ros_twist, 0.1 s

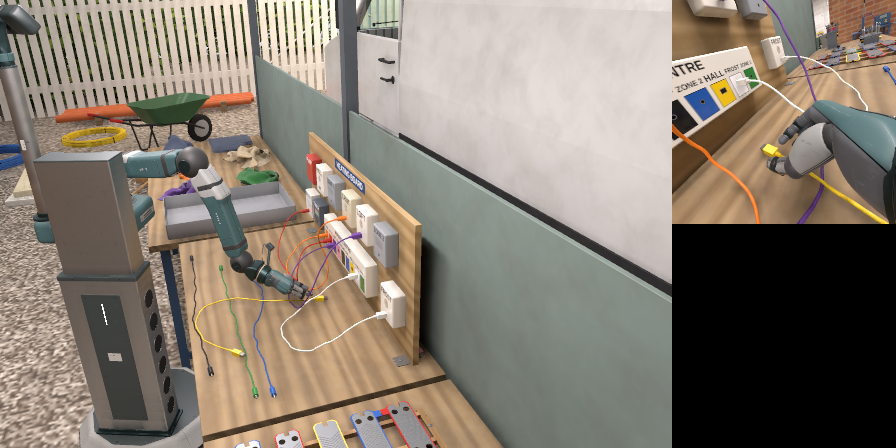R -69 -667 39, 39 -74 -54, -88 -47 0, 14, tips 15 26 124, 15 67 125, 7 43 74. Base. Camera -1619 -940 964, 91 10 -40, 9 -100 -4

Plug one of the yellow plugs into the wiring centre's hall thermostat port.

twist: {linear: {x: 0.000, y: -0.074, z: -0.041}, angular: {x: 0.00, y: 0.00, z: 0.00}}
gripper: {position: 0.014}
thumb: {thumb_x: 0.000, thumb_y: 0.000, thumb_z: 0.000}
index: {index_x: 0.000, index_y: 0.000, index_z: 0.000}
middle: {middle_x: 0.000, middle_y: 0.000, middle_z: 0.000}
cmd_vel: {linear: {x: 0.000, y: 0.000}, angular: {z: 0.00}}
